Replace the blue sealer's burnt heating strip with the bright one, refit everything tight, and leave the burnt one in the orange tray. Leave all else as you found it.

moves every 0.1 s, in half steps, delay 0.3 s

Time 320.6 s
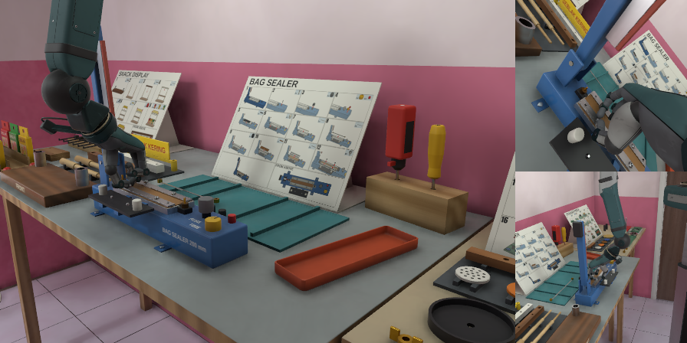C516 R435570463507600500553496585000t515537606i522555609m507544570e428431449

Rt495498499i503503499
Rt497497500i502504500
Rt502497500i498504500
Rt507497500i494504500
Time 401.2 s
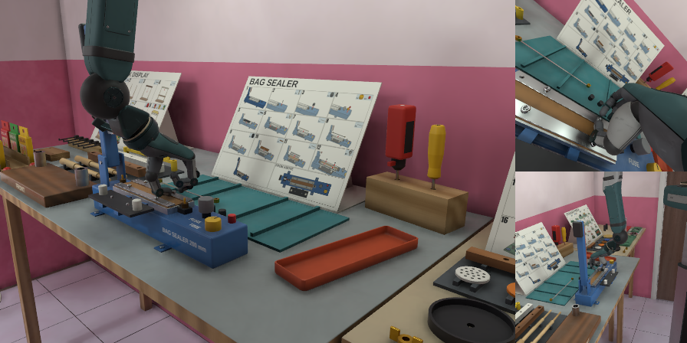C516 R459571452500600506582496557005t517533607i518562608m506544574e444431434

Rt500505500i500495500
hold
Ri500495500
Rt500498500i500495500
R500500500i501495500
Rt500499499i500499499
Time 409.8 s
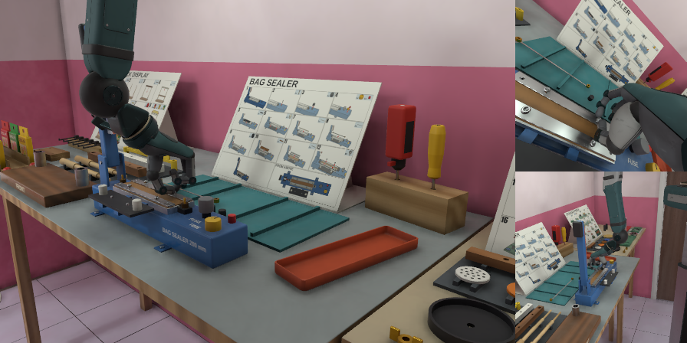C516 R459570452500600506582496557000t511538605i525554608m507544570e444431434

Rt509497500i492504500
Rt509498500i492503500
Rt506501499i496498499
Rt502505498i499493498
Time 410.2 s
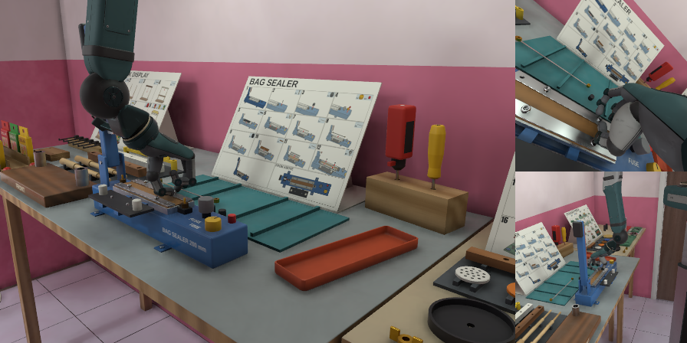C516 R459571452500600506582496557002t514535606i523559608m507544570e444431434

Rt500508498i501490498
Rt498508498i501491497
hold
hold
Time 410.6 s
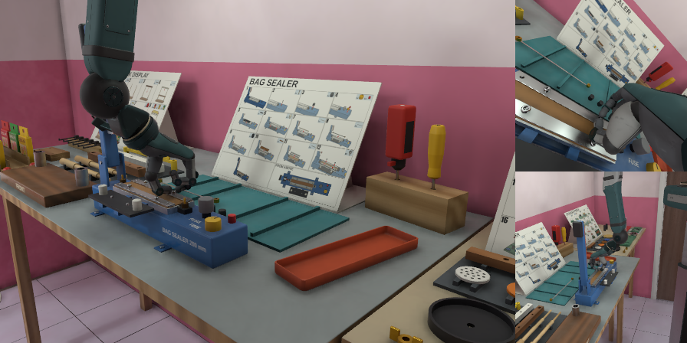C516 R459571452500600506582496557000t519536605i519556607m507544570e444431434

Rt499507497i502492496
Rt498508497
Ri503492496
Ri502491496
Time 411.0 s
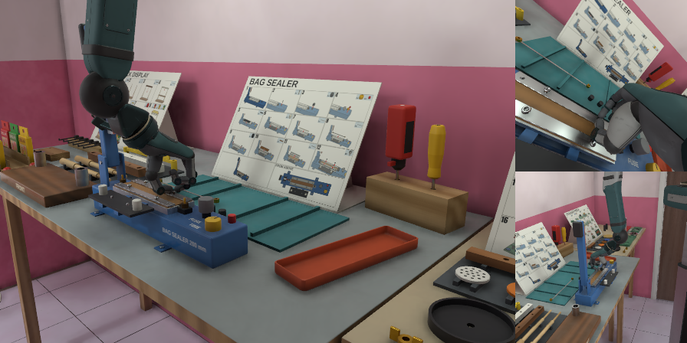C516 R459570452500600506582496557000t518537606i519556608m507544570e444431434

Rt499509497
Ri499491496
Rt497502500i501498499
Rt496499499i503500499
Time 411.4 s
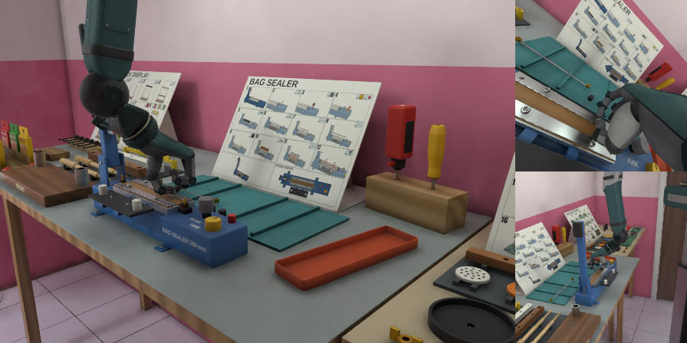C516 R459570452500600507582496557000t515537606i523555609m507544570e444431434

Rt495498499i503502499
Rt498497500i502503500
Rt503497500i497505500
Rt508497500i493505500
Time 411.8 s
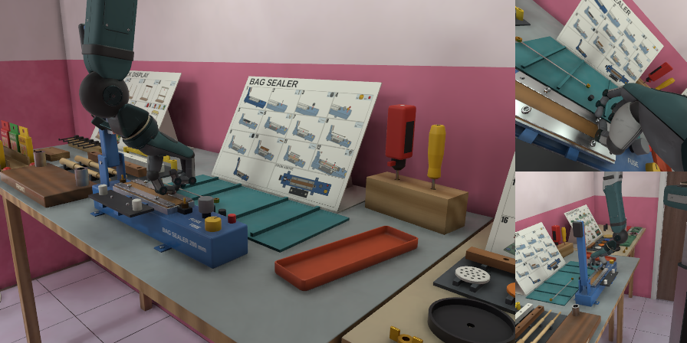C516 R459570452500600506582496557000t511538605i526554608m507544570e444431434

Rt510497500i491503500
Rt507499500i494500500
Rt504503499i498495499
Rt501507498i501491497
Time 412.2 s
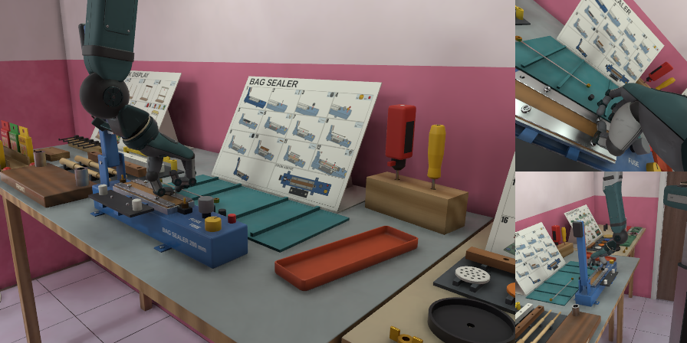C516 R459571452500600506582496557002t514535605i522559608m507544570e444431434

Rt500509498i502490497
Rt498507498
hold
Rt498507497
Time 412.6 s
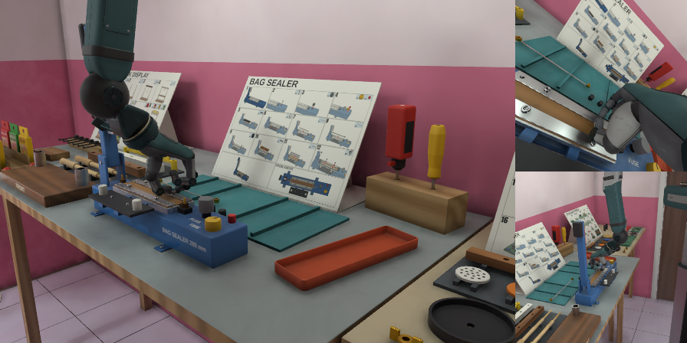C516 R459571452500600506582496557000t520536605i519555607m507544570e444431434

Ri501493496
Rt498507497
Rt498508497i502492496
hold
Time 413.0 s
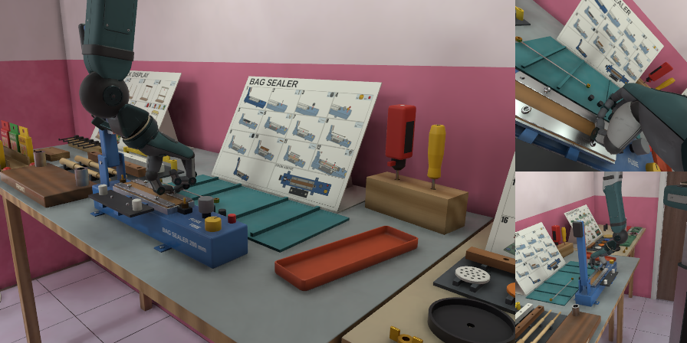C516 R459570452500600506582496557000t517537605i520555608m507544570e444431434

Rt499508497
Rt500508497i499492496
Rt496500500i502500500
Rt495497500i504503500
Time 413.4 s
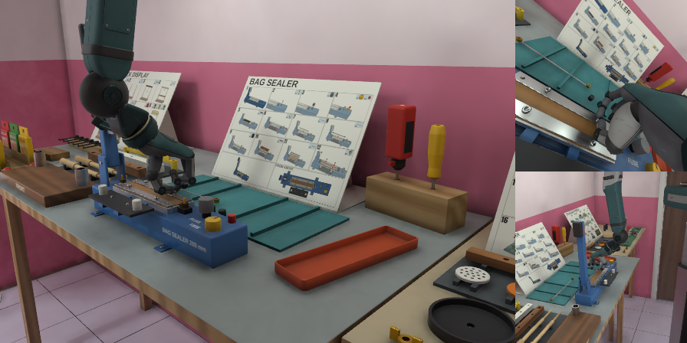C516 R459570452500600506582496558000t514538605i524554608m507544570e444431434

hold
Rt501496500i500505500
Rt506497500i494504500
Rt510497500i491504500
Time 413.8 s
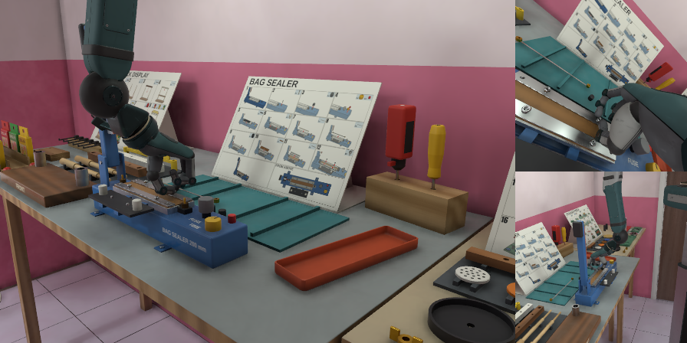C516 R459570452500600506582496557000t510538605i527554608m507544570e444431434

Rt508499500i492501500
Rt505502500i497497499
Rt502506499i500492498
Rt500509498i501490497
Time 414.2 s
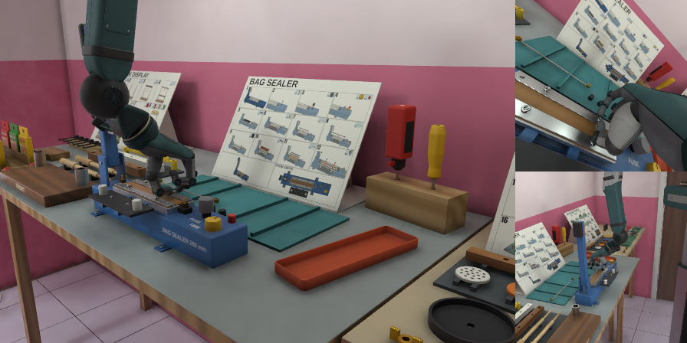C516 R459571452500600506582496557003t516534605i521560608m507544570e444431434

Rt498507497i501492497
Rt498507497i501492497
Ri502493497
Rt499507497
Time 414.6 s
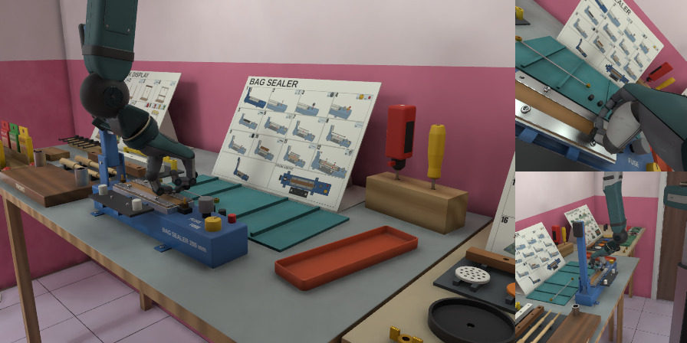C516 R459570452500600506582496557000t519536606i519555608m507544570e444431434

hold
Rt498508497i501492496
Ri501492496
Rt499508497
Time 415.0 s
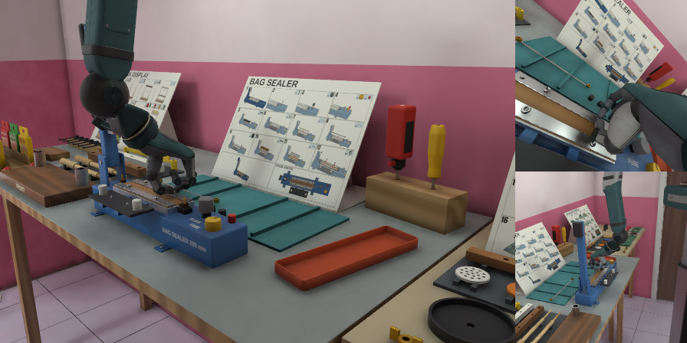C516 R459570452500600506582496557000t517537606i520555608m507544570e444431434

Rt500508497
Rt497500500i502499500
Rt496498500i504502500
Rt495497500i504503500
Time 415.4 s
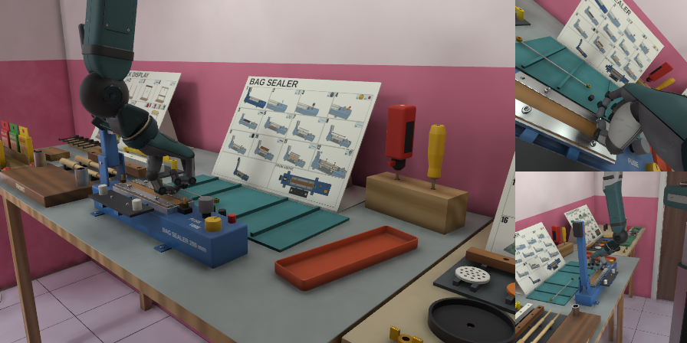C516 R459570452500600506582496558000t514538606i523554608m507544570e444431434

Rt499497500i501504500
Rt504497500i497504500
Rt508498500i492504500
Rt509498500i492502500
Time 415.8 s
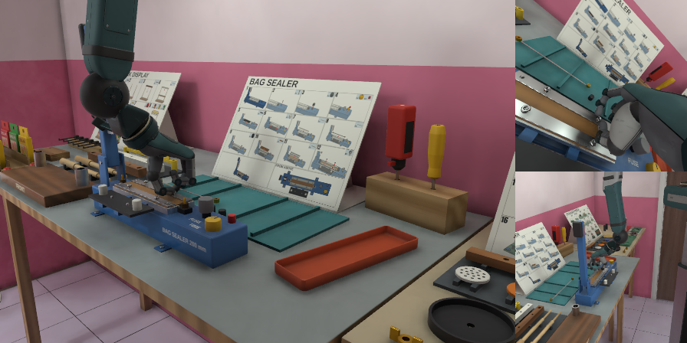C516 R459571452500600506582496557000t510536605i527556608m507544570e444431434

Rt506500500i495499500
Rt503504499i499494498
Rt500508498i501490497
Rt498508498i501490497
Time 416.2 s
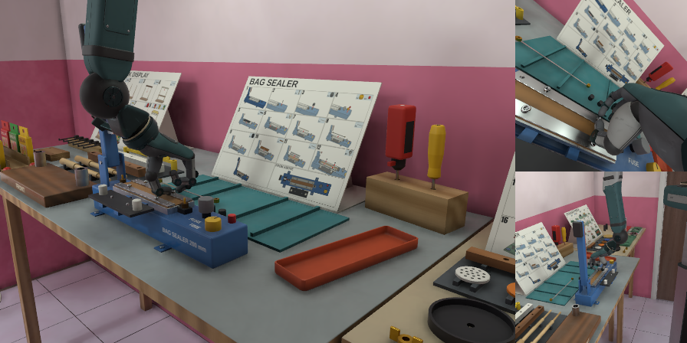C516 R459571452500600506582496557003t518534605i519560608m507544570e444431434

Rt498507498
hold
hold
Ri502493496
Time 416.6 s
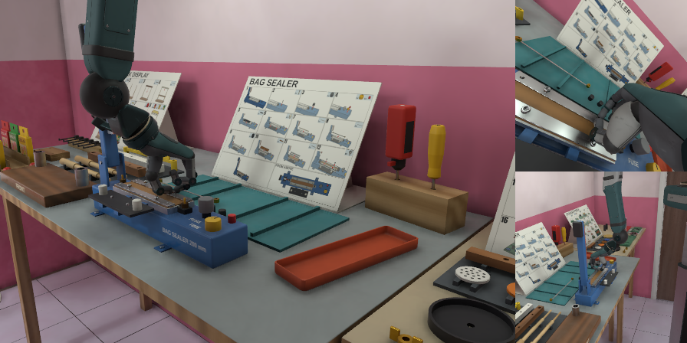C516 R459570452500600506582496557000t519536606i519555608m507544570e444431434

Rt499507496
hold
hold
Rt499507497
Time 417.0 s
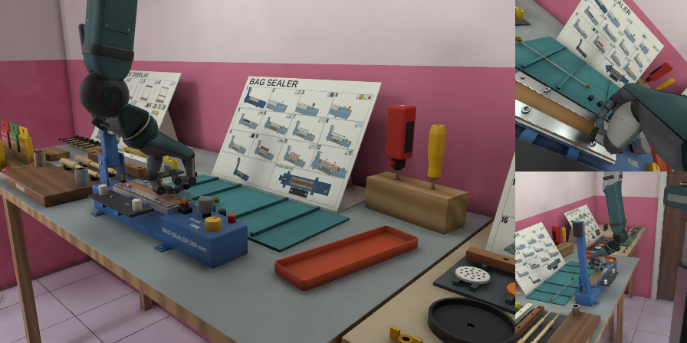C516 R459570452500600506582496557000t518537606i519555608m507544570e444431434

Rt499500500i501500500
Rt499498500i501502500
Rt499497500i502505500
Ri500504500
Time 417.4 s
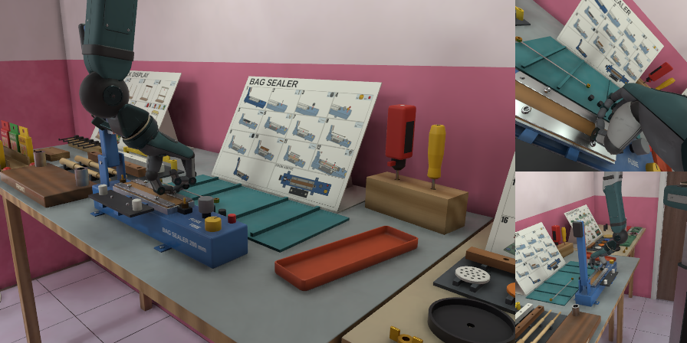C516 R459570452500600506582496557000t517537606i520555608m507544570e444431434

Rt501498500i499503500
Rt503499500i497501500
Rt504499500i497501500
Rt503500500i498499500
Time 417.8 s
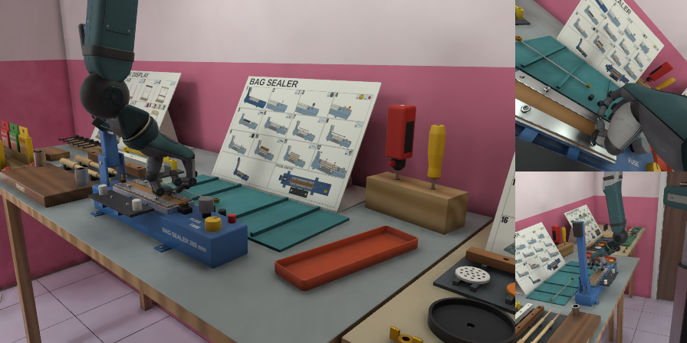C516 R459571452500600506582496557002t516534606i522559608m507544570e444431434

Rt501503499i499496499
Rt500507498i501491497
Rt500509497i502490496
Rt498507498
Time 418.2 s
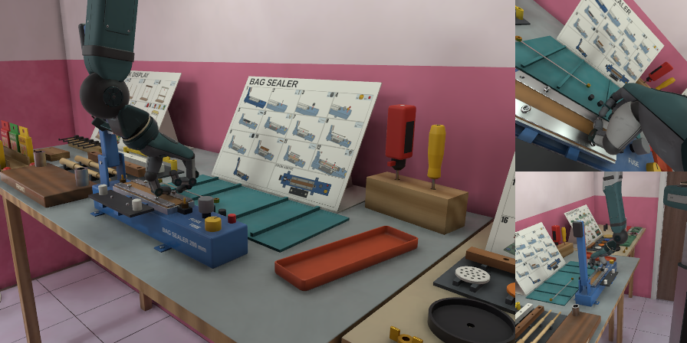C516 R459571452500600506582496557003t520534606i518559608m507544570e444431434

hold
hold
hold
hold
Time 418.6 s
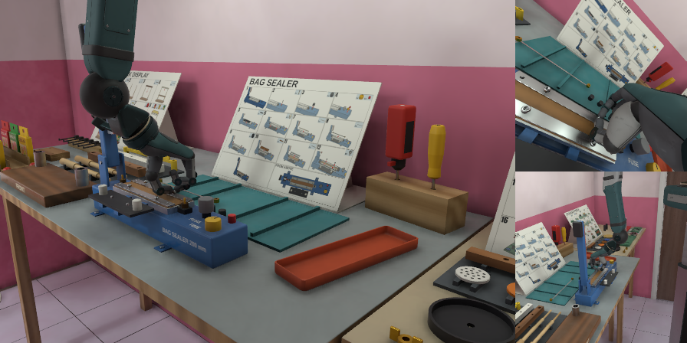C516 R459570452500600506582496557000t518537606i520555608m507544570e444431434

Ri500493497
hold
Ri501493497
hold
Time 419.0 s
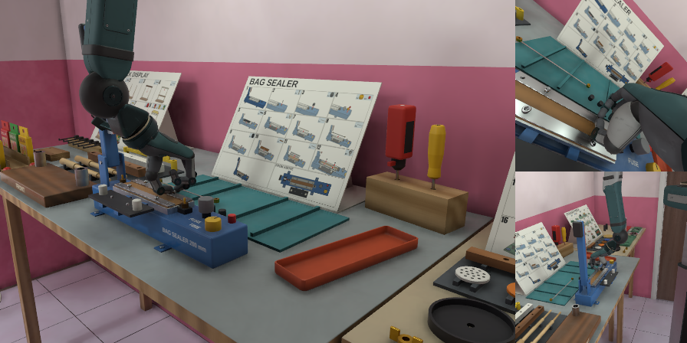C516 R459570452500600506582496557000t518537606i520555608m507544570e444431434

Rt501505497i501495497
Rt501501499i500500499
Rt501497500i500504500
Ri500505500
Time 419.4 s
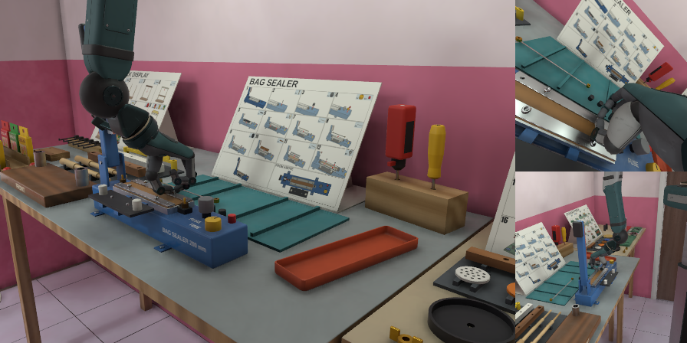C516 R459570452500600506582496557000t518537606i519555608m507544570e444431434

Rt500497500
hold
hold
hold
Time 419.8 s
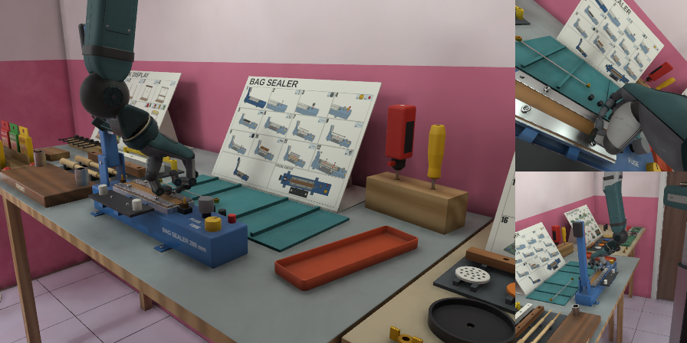C516 R459571452500600506582496557002t518534605i519559608m507544570e444431434

Rt500500501m500500501
Rt499499501i499501499m500500504
Ri499501500
R499496498t499498501i499502500
R492482493503502501500
R483474483504508503500t500499500
R469484468508514507500
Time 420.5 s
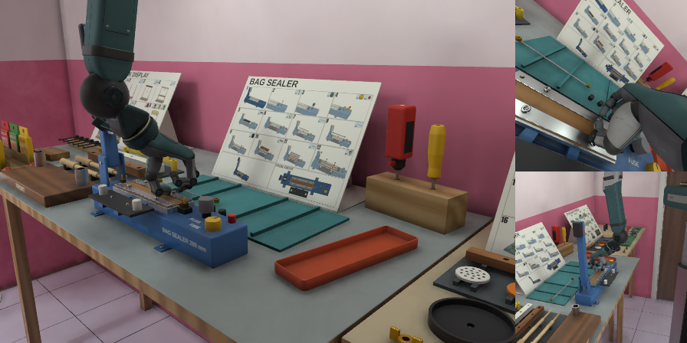C516 R459571452500600506582496557004t518533606i518561608m507544574e444431434

R467502463508518507500
R476520472505512506500
R490526489
R496518497
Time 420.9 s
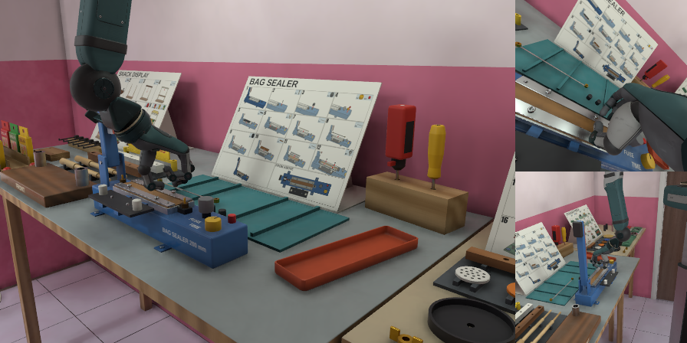C516 R456567449498600509585496553006t517532606i518562608m507544574e444428433

R498506501500500500500
hold
hold
Rt500505500i500495500
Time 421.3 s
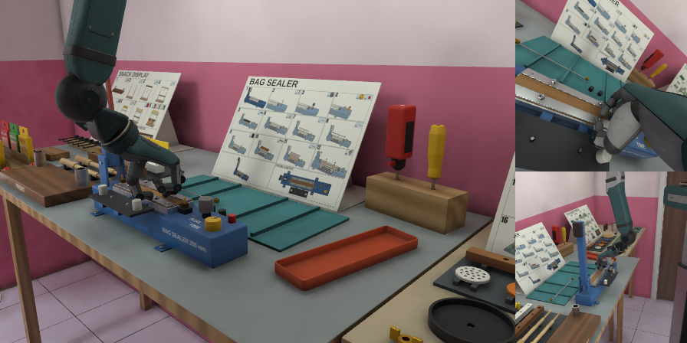C516 R452571445496599512588498548006t517532606i518562608m507544574e445433433

hold
Ri501495500
Ri501495500
Rt500496500i501495500
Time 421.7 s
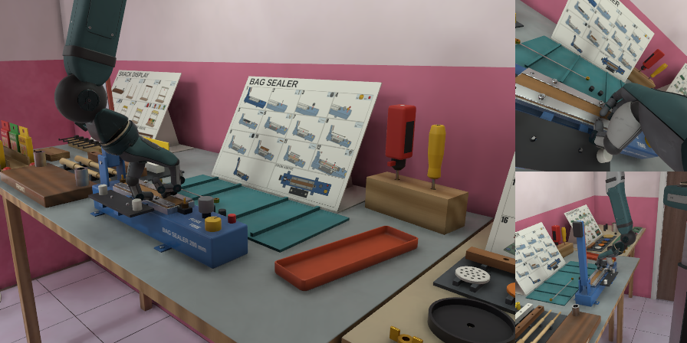C516 R452571446496599512588498548003t518534606i518560608m507544574e445433433

Ri500497500
R499500498t500499499i500498498
Rt500503499i500498498m500500498
Rm500500497
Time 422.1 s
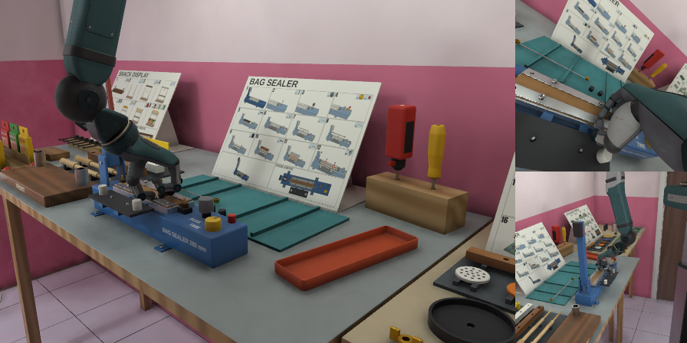C516 R452571446496599512588498548001t517534606i519555609m507544574e445433433

Rt501503499i501497498m500500497
Rt501503499i501496498m500500497
Rt501504499i501495498m500500497
Ri501494497m500500497
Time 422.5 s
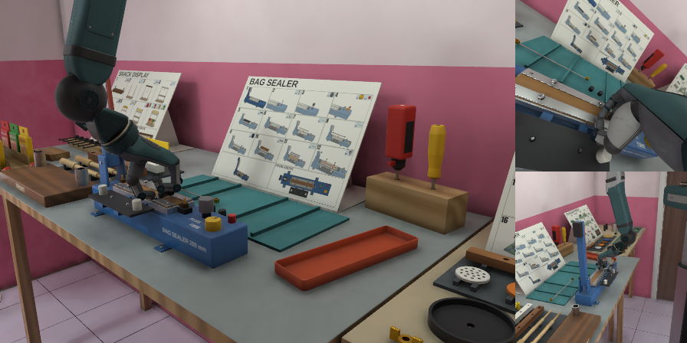C516 R452571445496599512588498548000t518536605i519555608m507544571e445433433

Rt500504498m500500497
Rm500500497
Rm500500497
Rm500500497
hold
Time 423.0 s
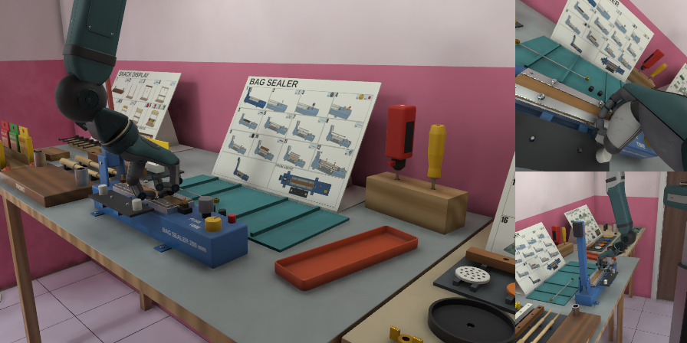C516 R452571445496599512588498548000t518536606i519555608m507544568e445433433

Rm500501498
hold
hold
hold
hold
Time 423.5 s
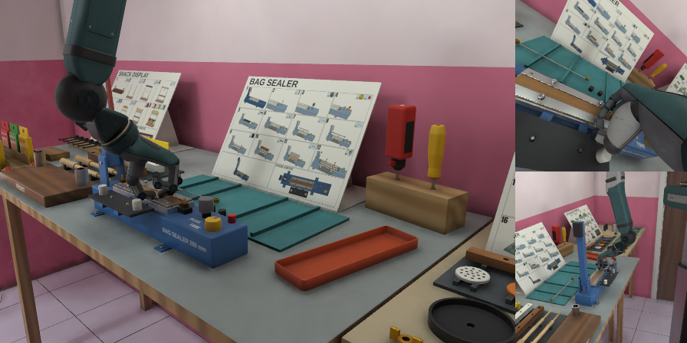C516 R452571445496599512588498548000t518536606i519555608m507545563e445433433

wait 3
Rt501505498i501496498m500500501
Rt500499500i500503500m500500502
Rt500497500i500505500m500500503
Rt501497500
Ri499503500m500500502
Rt502499500m500500502
hold
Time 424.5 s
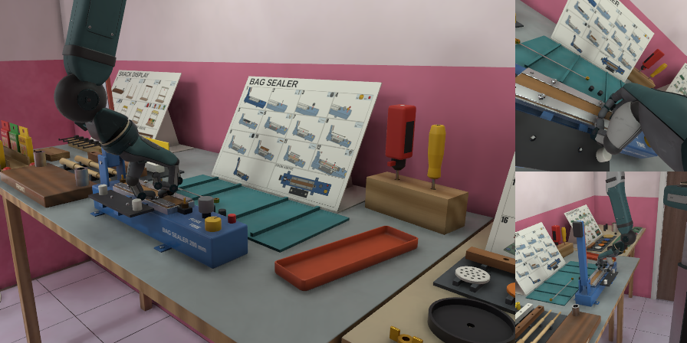C516 R452571445496599512588498548001t518535605i519558608m507545566e445433433

Rt501501499i500497499m500500502
Rt500505499i501493499
Rt500509498i502490498
Rt498508498i501491498m500500501
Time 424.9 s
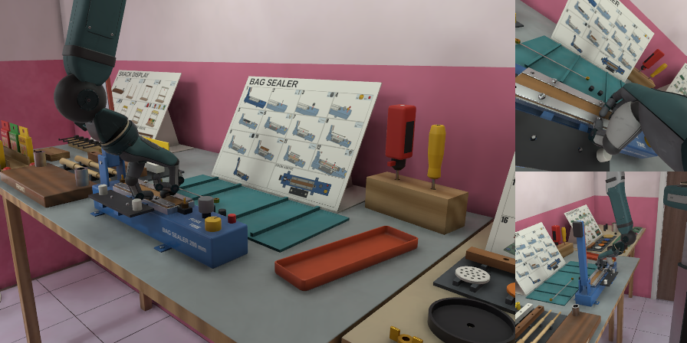C516 R452571445496599512588498548004t520534605i518560608m507545568e445433433

Ri501492497
Rt498507497
Rt498507496i502492496
Rt498508496
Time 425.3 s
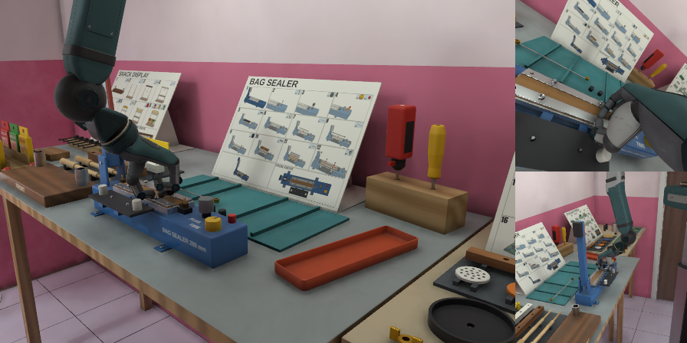C516 R452570445496599512588497548000t519537606i519555608m507545569e445433433

Rm500500501
Rt498509496i502492496
hold
Rt499509496i501491496
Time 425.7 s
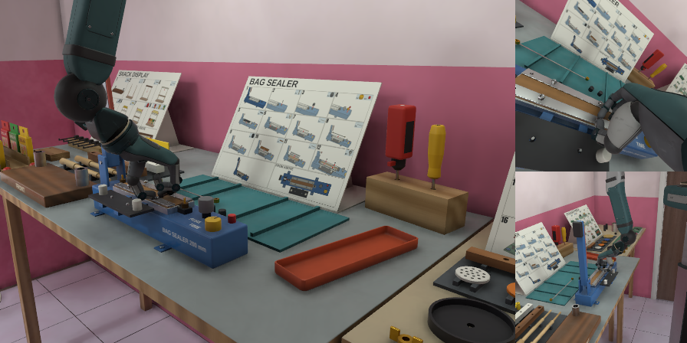C516 R452570445496599512588497548000t517537606i520555608m507545569e445433433

Rt497502499i502498499
Rt495500499i503500499
Rt495498499i503502499
Rt498497500i501503500
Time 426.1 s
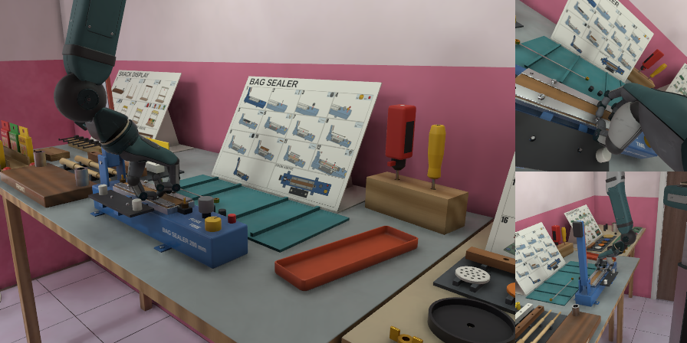C516 R452570445496599512588497548000t513538606i524554609m507545570e445433433

Rt503497500i497505500
Rt508497500i493504500
Rt510498500i492503500
Rt507499500i494500500
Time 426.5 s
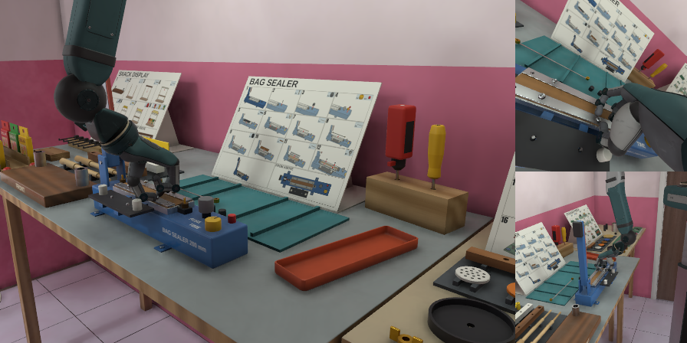C516 R452571445496599512588498548000t509536605i527556608m507545570e445433433

Rt504503499i498495499
Rt501507498i501491498
Rt500509497i502490497
Rt498507498
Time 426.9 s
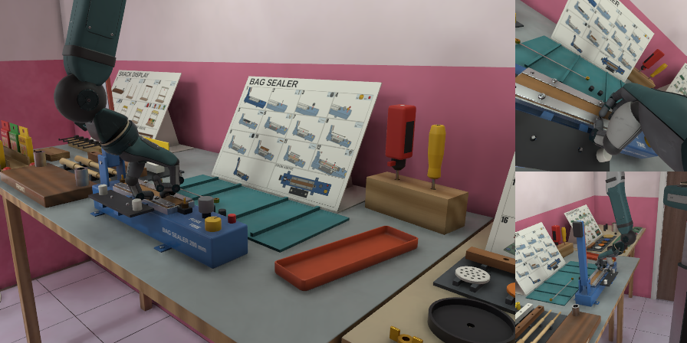C516 R452571445496599512588498548003t519534605i518559608m507545570e445433433

hold
Rt498507497
Rt498508497i501492496
hold
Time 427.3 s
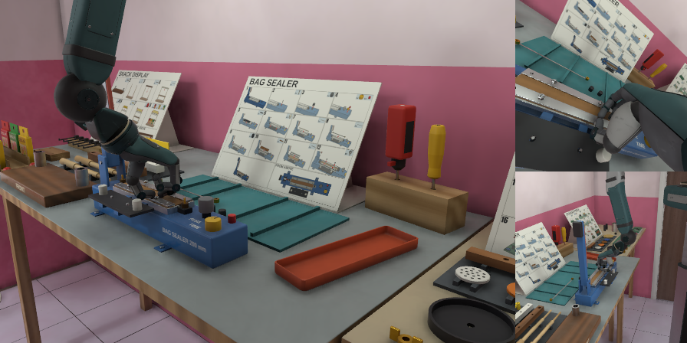C516 R452570445496599512588497548000t519537606i519555608m507545570e445433433

Rt498509496i502492496
hold
Rt499509496i502491496
hold
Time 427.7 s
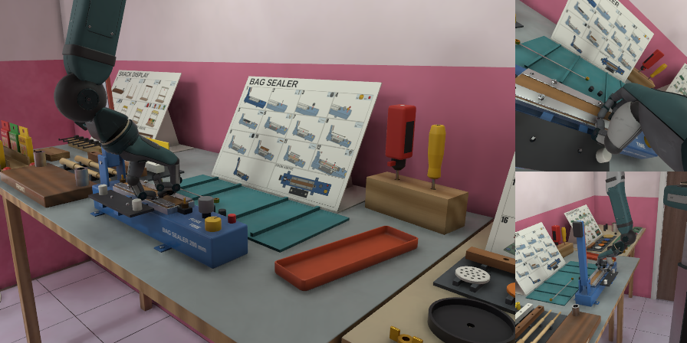C516 R452570445496599512588497548000t516537606i520555609m507545570e445433433

Rt496500499i502499499
Rt495498499i502502499
Ri501503500
Rt501497500i499505500
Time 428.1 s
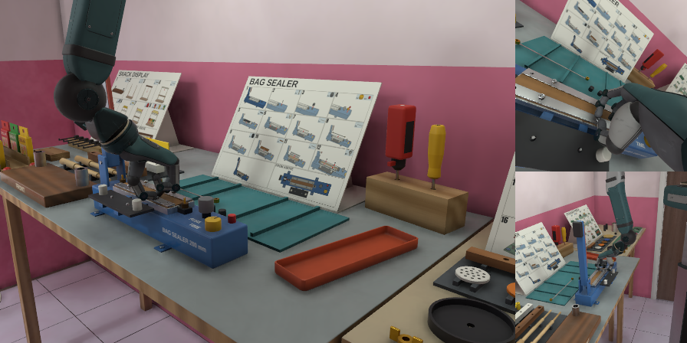C516 R452570445496599512588498548000t512538606i526553609m507545570e445433433

Rt507497500i495505500
Rt510497500i491504500
Rt508498500i493501500
Rt505501500i497497500
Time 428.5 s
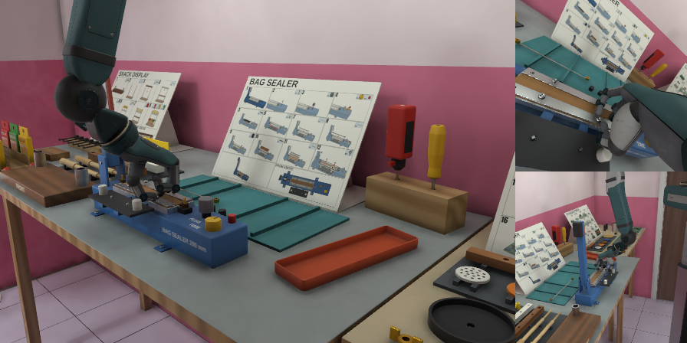C516 R452571445496599512588498548000t510536605i526557608m507545570e445433433

Rt502506499i500492498
Rt500509498i501490497
Rt498508498i501492497
hold
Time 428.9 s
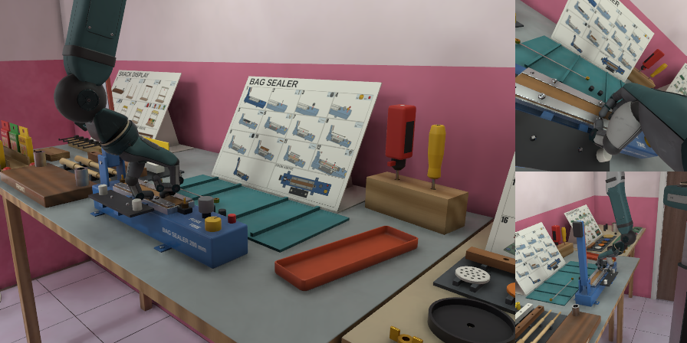C516 R452571445496599512588498548002t519535605i519558608m507545570e445433433

R500502500i502492496
Rt499507496
Rt498508496
Ri502492496
